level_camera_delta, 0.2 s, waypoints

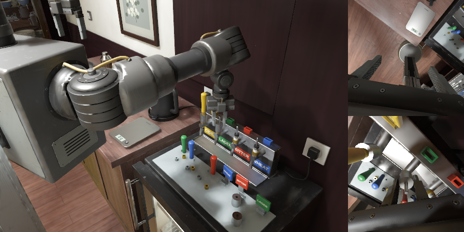R 169 593 890, 0 100 0, 100 0 0, 32. L -386 206 932, 0 100 0, 87 0 -50, 110. Base. Camera 766, -2 53 85, 100 4 0

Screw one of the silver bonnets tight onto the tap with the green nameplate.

R500500500500502500496
